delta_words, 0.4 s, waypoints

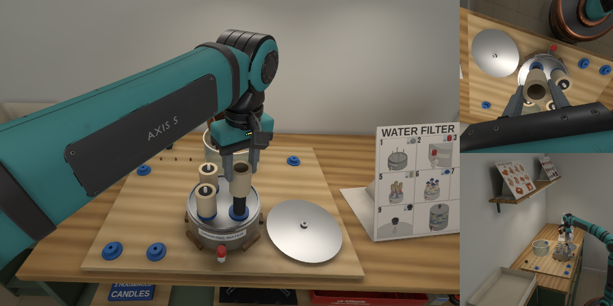R 25 338 379, 0 100 0, -88 0 -47, 47. Camera 573, 0 61 79, 100 -1 0

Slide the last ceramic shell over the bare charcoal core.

R down 12 tipaway 0 close 10
